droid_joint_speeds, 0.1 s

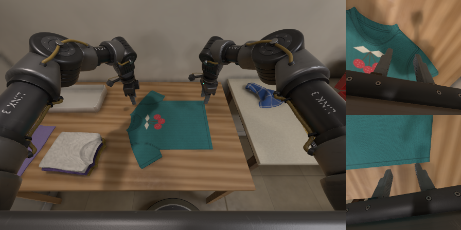R joints 95 4 -129 50 -62 28 -136, 668 -172 103, 0 0 -100, 99 12 0, 47. L joints 94 8 -126 50 -64 26 54, 669 213 97, 0 0 -100, 99 13 0, 44. Torso joints 733. Base. Head 0 52. Camera 126 0 651, 61 0 -79, 0 -100 0

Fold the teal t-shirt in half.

[-0.47, -0.23, -0.29, -0.74, 0.21, 0.24, -0.08, 0.57, -0.47, -0.16, 0.07, -0.58, 0.07, -0.11, -0.52, 0.60, 0.113, 0.000, 0.000, 0.00, 0.00, 0.00]
